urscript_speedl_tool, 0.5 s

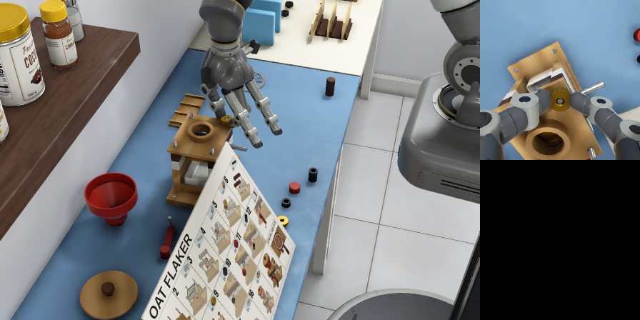R -35 927 1170, 0 100 0, 69 0 -72, 18, tips 0 -22 175, 30 126 156, 0 20 177, -30 126 156. Base. Camera 1098, 0 67 74, 100 1 0

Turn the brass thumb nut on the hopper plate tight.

speedl(in_tool([-0.001, -0.001, 0.000, -0.01, 0.00, 2.10]), a=5)
rq_move(249)
set_thumb([0.000, 0.000, 0.000])
set_index([0.000, 0.000, 0.000])
set_middle([0.000, 0.000, 0.000])
set_ring([0.000, 0.000, 0.000])
set_base([0.000, 0.000, 0.000])
